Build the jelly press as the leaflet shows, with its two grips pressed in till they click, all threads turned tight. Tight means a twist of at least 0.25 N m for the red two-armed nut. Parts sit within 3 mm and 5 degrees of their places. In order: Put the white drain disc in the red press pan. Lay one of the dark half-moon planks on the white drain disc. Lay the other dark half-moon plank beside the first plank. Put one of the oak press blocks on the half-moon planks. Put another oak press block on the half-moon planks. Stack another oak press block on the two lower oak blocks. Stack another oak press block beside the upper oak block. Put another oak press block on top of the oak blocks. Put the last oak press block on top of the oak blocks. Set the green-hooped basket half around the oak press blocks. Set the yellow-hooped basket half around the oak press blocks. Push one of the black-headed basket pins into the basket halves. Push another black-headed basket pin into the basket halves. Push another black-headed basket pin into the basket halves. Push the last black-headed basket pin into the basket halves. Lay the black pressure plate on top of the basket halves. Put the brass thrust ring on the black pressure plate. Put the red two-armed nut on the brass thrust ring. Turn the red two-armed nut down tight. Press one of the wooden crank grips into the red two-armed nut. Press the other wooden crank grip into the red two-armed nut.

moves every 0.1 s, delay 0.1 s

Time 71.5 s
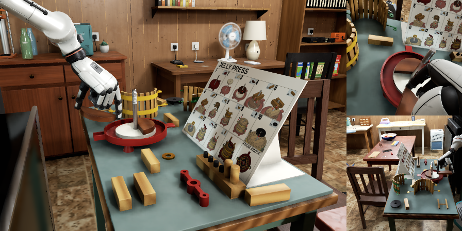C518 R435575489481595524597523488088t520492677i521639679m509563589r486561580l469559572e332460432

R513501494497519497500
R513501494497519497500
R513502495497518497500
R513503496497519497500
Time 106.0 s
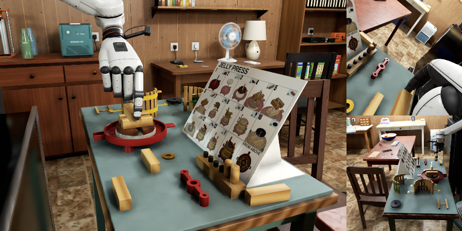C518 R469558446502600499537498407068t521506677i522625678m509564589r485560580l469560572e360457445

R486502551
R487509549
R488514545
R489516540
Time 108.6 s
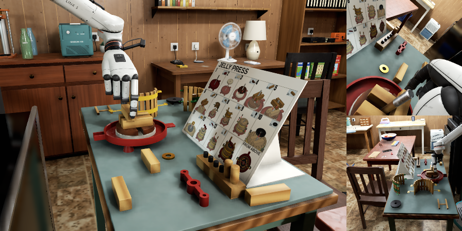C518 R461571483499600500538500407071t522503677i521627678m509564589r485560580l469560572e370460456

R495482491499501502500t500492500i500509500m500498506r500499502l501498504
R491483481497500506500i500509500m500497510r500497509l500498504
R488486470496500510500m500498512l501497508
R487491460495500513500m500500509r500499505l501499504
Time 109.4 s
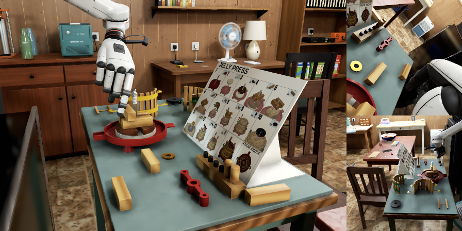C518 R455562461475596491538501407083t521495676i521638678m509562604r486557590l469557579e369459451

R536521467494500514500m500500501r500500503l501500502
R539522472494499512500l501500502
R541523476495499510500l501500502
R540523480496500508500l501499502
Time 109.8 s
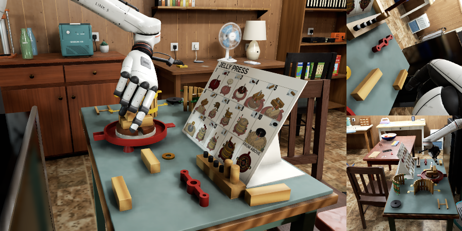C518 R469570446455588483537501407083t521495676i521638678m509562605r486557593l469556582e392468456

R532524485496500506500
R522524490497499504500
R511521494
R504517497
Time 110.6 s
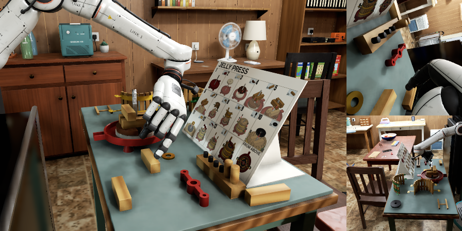C518 R483584438445581478537500407083t521495676i521638678m509562606r486557594l470556584e412483458

R499500500
R499505500
R499512500
R499517500
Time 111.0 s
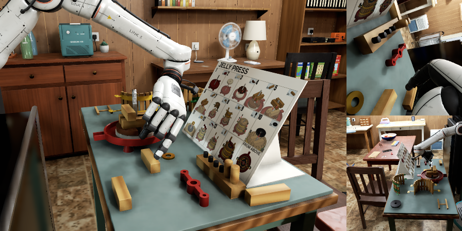C518 R483585438446581478537500407083t521495676i521638678m509562606r486557594l470556584e412483458

R499519500
R499515499
R499510499
R499504500
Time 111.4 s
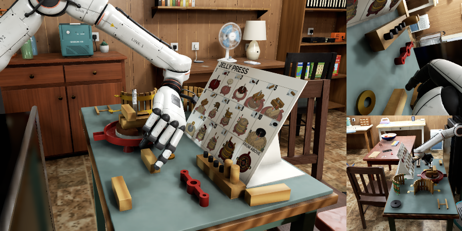C518 R483593438445581478537500407083t521495676i521638678m509562606r486557594l470556584e415486459

hold
hold
hold
Rt500506500i500495500
hold
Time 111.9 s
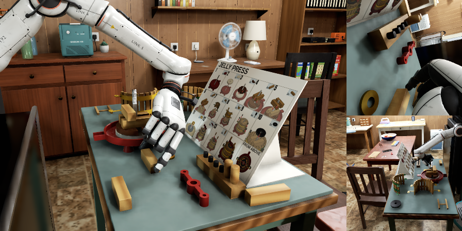C518 R483594438446581478537500407083t521495676i521637678m509562606r486557594l470556584e415486459

Rt500505500i500495500
Rt500505500i500495500
Rt500505500i500495500
Rt500505500i500495500
Rt500505500i500495500
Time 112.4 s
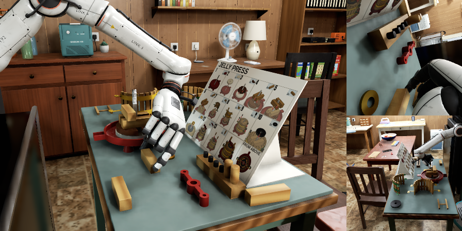C518 R483594438446581478537500407070t521504677i521629678m509562606r486557594l470556584e415486459

Rt500503500i500497500
Rt500508501i500492501m500500497r500500497l500500498
Rt500514501i500486501m500499495r500500496l501500496
Rt501516501i501484501r500500496
Rm500500495r500500496l501501496
Rt501515500m500500495r500500496l501501496
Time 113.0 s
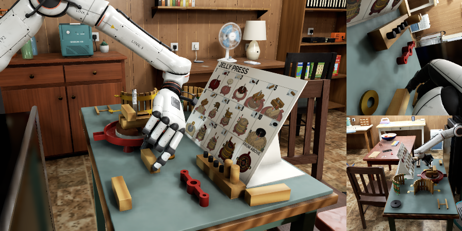C518 R483594438446581478537500407066t521506677i521626678m509561601r486557590l470556581e415486459

Rr500501496
Rm500500496r500501496l500501497
R500496500m500500496r500501496l500501497
R500489500
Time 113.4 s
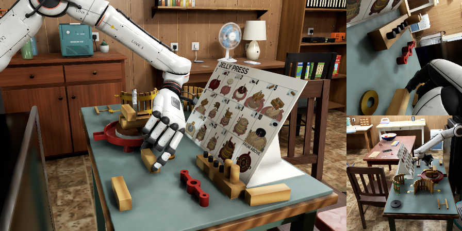C518 R483594438446581478537500407066t522507677i522626678m509561596r486558586l470557577e415486459

R501480502t500515500m500501496r500501496l500501497
R504472506
R511470515
R518471526m500502498r499502498l500501499
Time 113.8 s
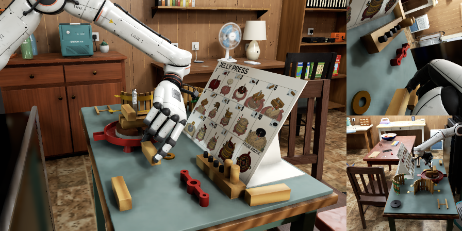C518 R484586440446581478537500407066t522507677i522626678m509562591r486558581l469558573e413484459

R521473534
R520474539
R515475542
R507477545
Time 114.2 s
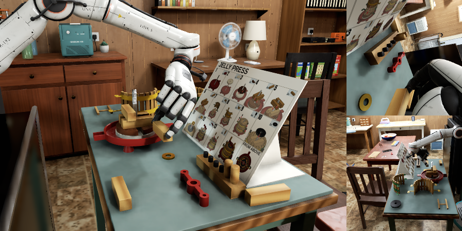C518 R493574453446581478537499407067t521507677i522626678m509564589r485560580l469559572e417490465

R496482545
R485487545
R475493541
R467498534
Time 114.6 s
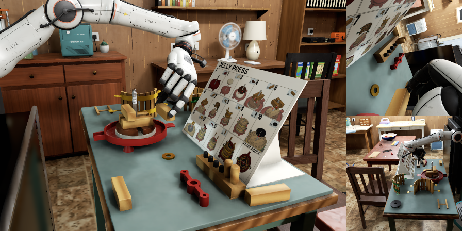C518 R492566473446581478537499407067t521507677i522626678m509564589r485560580l469559572e417495473

R466501527
R470502520
R477503514
R484502509
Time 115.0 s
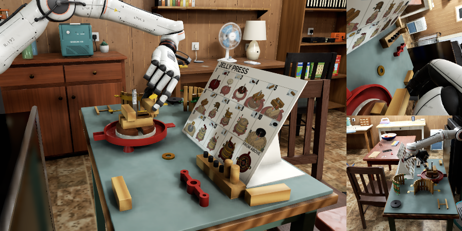C518 R479566486447582478538499407067t521507677i522626678m509564589r485560580l469559572e410489477

R491501504
R496500501
hold
R499499499
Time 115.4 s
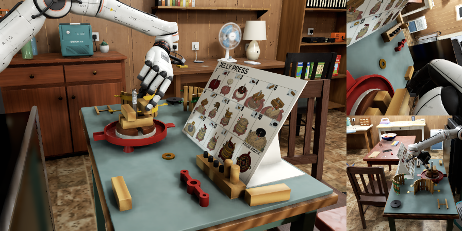C518 R474567489446581478537499407067t521507677i522626678m509564589r485560580l469559572e407487478

hold
R498502499501500501500
R496508498
R496511497
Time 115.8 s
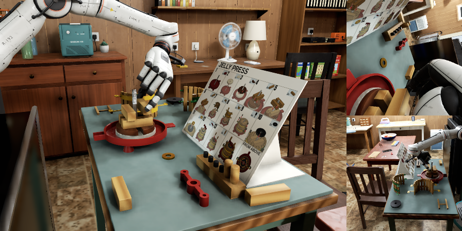C518 R474568489445581479537501407067t521507677i522626678m509564589r485560580l469559572e408487478

R497509498
R498505499
R499502500500500500500
hold
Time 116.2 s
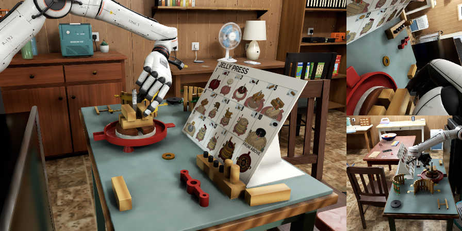C518 R473572488445581478537501407067t521507677i521626678m509564589r485560580l469559572e408487478

hold
R499499499t501511500i501488500r500501500
Rt500504500i500496500
Rt500499500i500501500r500499500
R499497499t500499500i500502500r500499500
R499490499t500498500i500502500
R499482498t500498500i500502500
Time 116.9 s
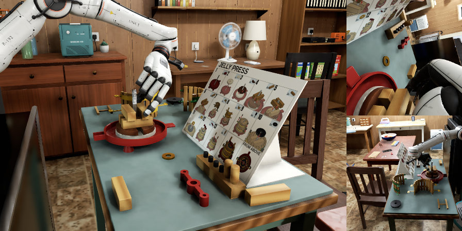C518 R473571488445581478537501407070t521505677i521628678m509564589r486560580l469559572e408487478

R496474493t500494500i500505500m500499502r500500502l500499502
R491469486500500499500t500492500i500508500m500499508r500497504
R483472472501500498500t500493500m500497511r500498508l501497507
R476479460501500497500m500498511r500499506l501499504
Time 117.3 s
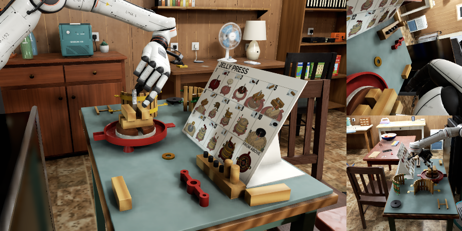C518 R471561485446581479537500407078t521499677i521634678m509563592r486559582l468559574e404482475

R473483453501500496500m500500508r500500504l501498507
R473486451501500496500m500501505r500500503l501499506
R477491449501500497500r500500503
R481496447501500496500r500500503
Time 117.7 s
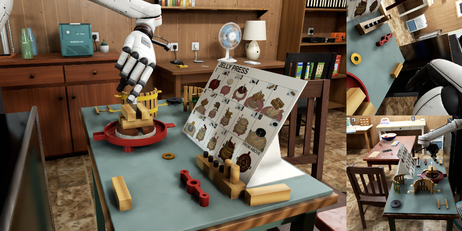C518 R461554467451585481537501407083t521495677i521637678m509562604r486557588l469556581e388467461

R485501445500500496500m500500501r500500503l501500501
R489506445500500496500r500500503
R495513447500500496500l500500501
R500518448501500495500
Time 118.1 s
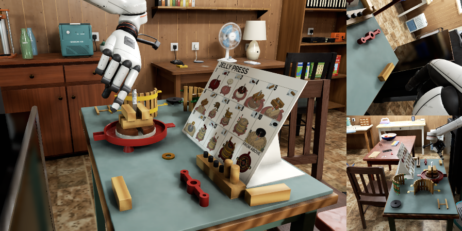C518 R454554443455588483537501407083t521495677i521637678m509562605r486557592l470556584e375461450

R505523450500500495500
R509526451500500495500
R512529455500500496500
R515532458500500496500
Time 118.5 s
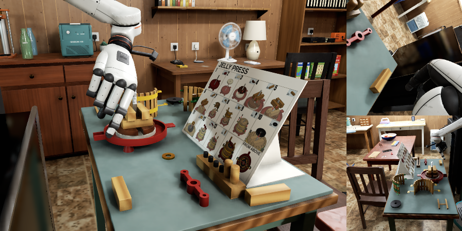C518 R457564422461591486537501407083t521495677i521637678m509562606r486557594l469556585e373460445

R517533461500499495500
R517532464500499495500
R515528470500500496500
R513524476499500496500
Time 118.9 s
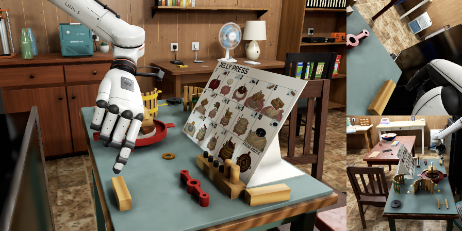C518 R464578405465593488537502407083t521495677i521637678m509562606r486557594l469556585e381462442

R509516483
R506510489
R504505495
R501502498500500499500
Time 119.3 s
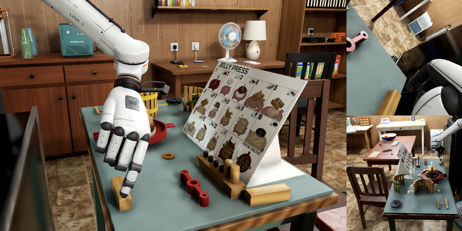C518 R468586397467594488537500407083t521495677i521637678m509562606r486557594l469556585e388465440

hold
hold
R500507500
R500515500
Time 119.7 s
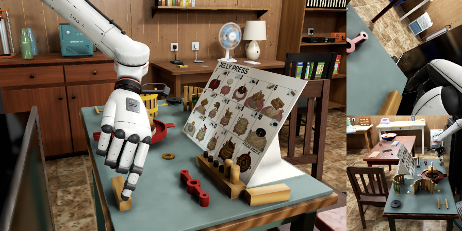C518 R469587396468594488537500407083t521495677i521637678m509562606r486557594l469556585e388465439

R499517501
R499513501
R500507500
hold
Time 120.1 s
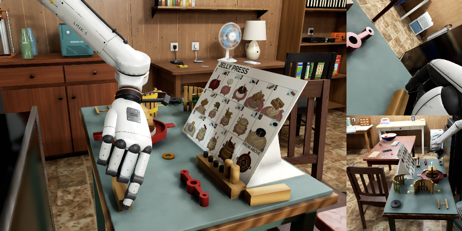C518 R469593397468594488537500407083t521495677i521637678m509562606r486557594l469556585e392467439

hold
hold
Rt500504500i500495500
hold
Rt500504500i500496500
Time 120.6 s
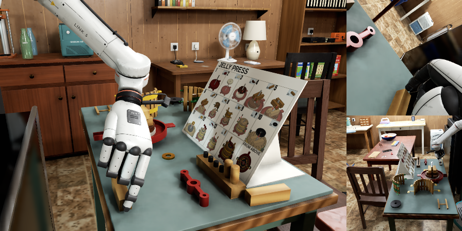C518 R469594397468594488537500407079t521498677i521634678m509562606r486557594l469556585e392467439

Rt500504500i500496500
Rt500504500i500496500
Ri500496500
Rt500503500i500496500
Rt500503500i500496500
Rt500503500i500495500
Ri500497500m500500499l501500499
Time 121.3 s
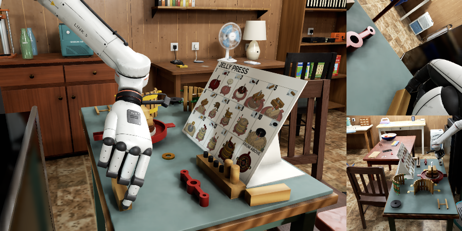C518 R469594397468594488537500407069t522504677i521626678m509562606r486557594l469556585e392467439

Rt500508501i501492501m500500496r500500497l501500497
Rt500515501i501486501m500499495r500500496l501501496
Rm500500495r500500496
Rt500515500i500485500m500500495r500500496l501501496
Rm500500496r500500496
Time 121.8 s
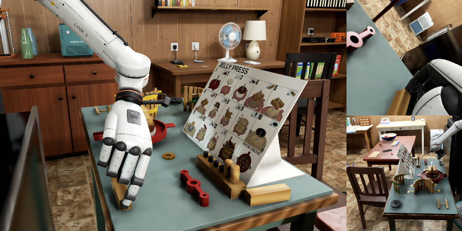C518 R469594397468594488537500407067t521505677i522625678m509562600r486557589l470557581e392467439

Rm500500496r500501496l501501497
Rm500500496r500501496l500501497
R499495500
R499487500t501515500i501486500m500500496r499501496l500501497
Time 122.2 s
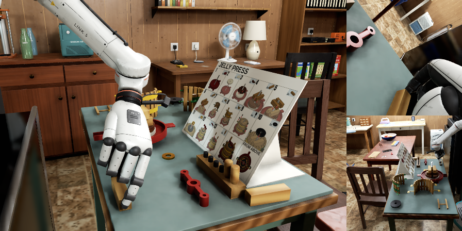C518 R469594397468594488537500407067t521505677i521625678m509562595r486558585l470558577e392467439

R499481507500496499500m500501496r499501496l500501497
R498479520500490499500
R497478532499486500500m500502498r500502498l500501498
R497477538500483500500
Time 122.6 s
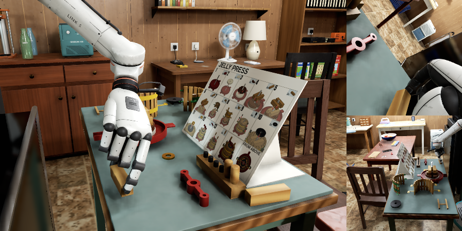C518 R468586402470594484546500411067t522506677i521625678m509563590r486559581l469559573e385464441

R496478541501482500500
R496478541501481501500m500500499r499502499
R496478541500481501500
R496478541501481500500
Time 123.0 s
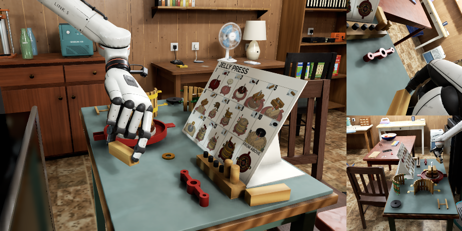C518 R467576419475594475569499427068t522506677i521625678m509564589r486561580l469560573e372459444

R496478540501481500500
R496478540501482501500
R496478541502482501500
R497478540502481501500
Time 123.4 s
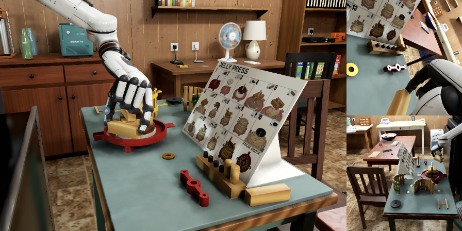C518 R466567437483594469586499449068t522506677i521625678m509564589r485561579l469560572e359457444

R497477541501481501500
R496477541501481500500
R496477540502481500500
R496478539502481501500
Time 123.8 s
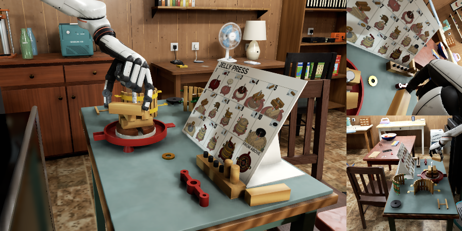C518 R465557454493593465597498476068t522506677i521625678m509564589r485561579l469560572e349457441

R497478540501481501500
R497478540501481501500
R497477541502481501500
R496477539502482500500
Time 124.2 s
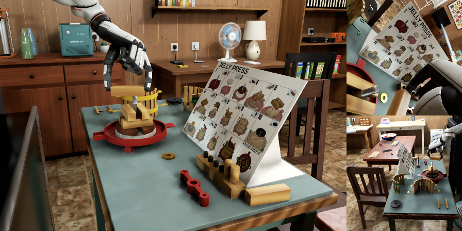C518 R464548472502593464600500505068t522506677i521625678m509564589r485561579l469560572e344457438

R497479540501481500500
R496485539501481501500
R498500533502484501500
R499523522502489500500
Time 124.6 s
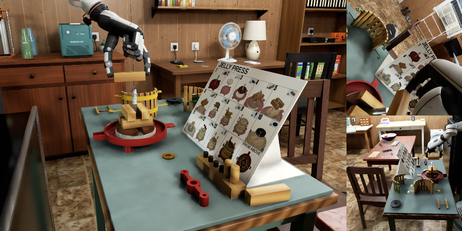C518 R462540489512593466595500532068t522506677i521625678m509564589r485561579l469560572e343458436

R500538511
R500539503501498500500
R500531499
R500521499
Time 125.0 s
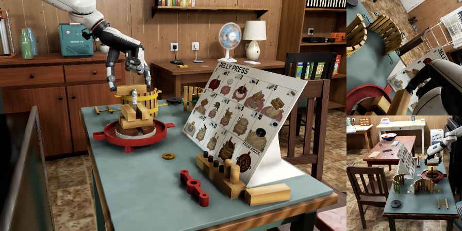C518 R462555494514593467592500540068t522506677i521625678m509564589r485561579l469560572e347457438

R500511499t499514500
R500504499
hold
hold
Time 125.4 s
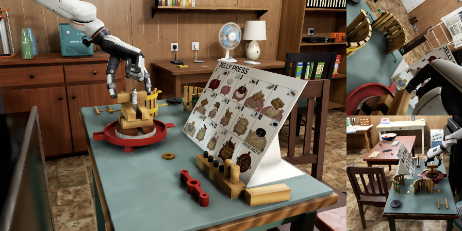C518 R462559494514594468592500540068t521505677i521625678m509564589r485561579l469560572e348457440

R501505497
R503510496501501500500
R502511496
R501508498500500500500
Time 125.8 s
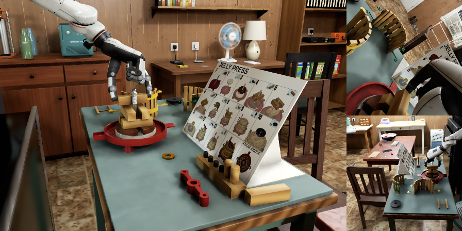C518 R463562493514594468592499539068t521505677i521625678m509564589r485561579l469560572e349457440

R500504499
hold
Rt502515500
hold
Rt501511500i501490500
R500500499t500504500i500497500
Rt500499500i500501500
R500499499t500499500i500501500
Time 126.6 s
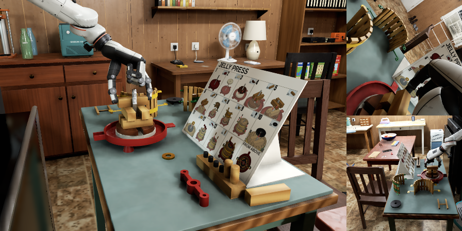C518 R463564492514594468592499539069t520504676i521626678m509564589r485561579l469560572e350457441

R500497499t500498500i500502500
R499491499t500498500i500502500
R500484498t500494500i500507500m500499503r500499502l500499502
R503480490501500501500t500492500i500510500m500499508r500500505l500500504
R507479480502501501500t500494500m500497511r500499506l500498505
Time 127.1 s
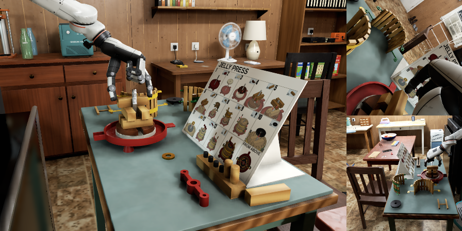C518 R463560492514594468592499539074t520501676i521629678m509564589r485561580l469560573e348457440

R512478468503501501500t501498500m500498510r501495506l501497508
R516479458504502502500m500500508r500496506l502496505
R520482454504502502500m500501505r500500505l501499503
R522484454504502501500m500501503r500501505l501500502
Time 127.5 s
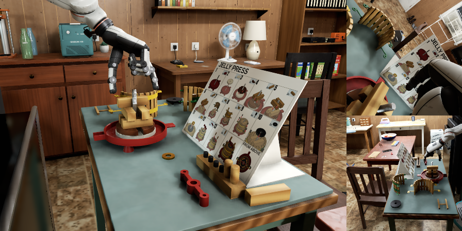C518 R468551479511595472593500537083t521495676i521638678m509561602r486556588l469556581e343458438

R525487454504502501500m500500502r500500503l500500503
R527491455504502501500r500500503
R529495456503502501500r500500502
R531498457503502501500r500500501l501500501
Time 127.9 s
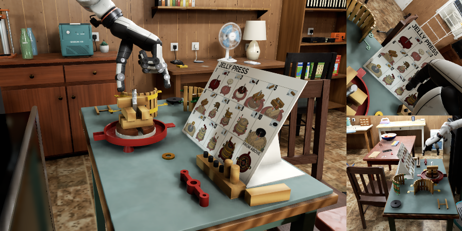C518 R479546460508597479594500535083t521495676i521638678m509562605r486557593l469556584e345457441

R533501458503502501500
R535504459503501500500
R536507461503501500500
R537509463503502500500
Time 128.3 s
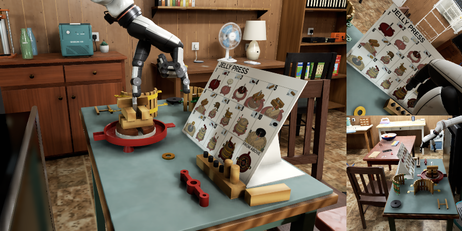C518 R493546442506599484594500533083t521495676i521638678m509562605r486557594l470556585e360457441

R538511465503502500500
R538513466502502500500
R538514467502501500500
R539515468503501500500
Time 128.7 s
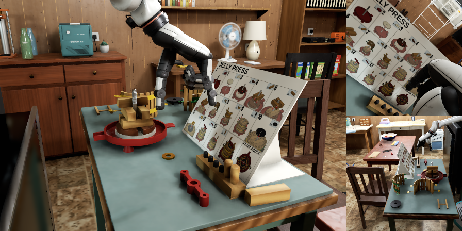C518 R510551426503599489595500530083t521495676i521638678m509562605r486557594l470556585e379462437

R539517470503501499500
R539518472502502499500
R539519472502502499500
R540520473502501499500
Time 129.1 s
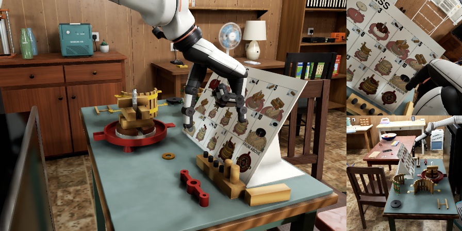C518 R527558412501600494596500529083t521495676i521638678m509562605r486557594l470556585e398472429

R539521474502501499500
R539522475502501499500
R535526478502501499500
R529531481501501499500
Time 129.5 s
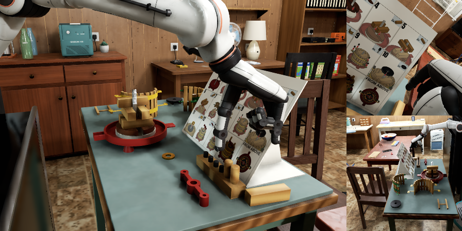C518 R545568400500600498596500527083t521495676i521638678m509562605r486557594l470556585e417489420

R519533488501501499500
R510530495
R505523500
R501516502
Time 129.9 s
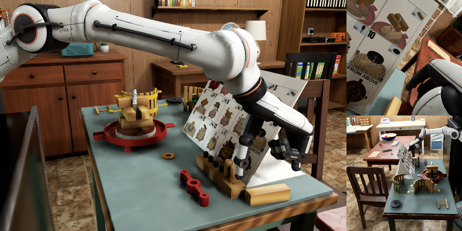C518 R554582394500600500596500526083t521495676i521638678m509562605r486557594l470556585e426506415

R500507502
R499501501
R499499501
hold
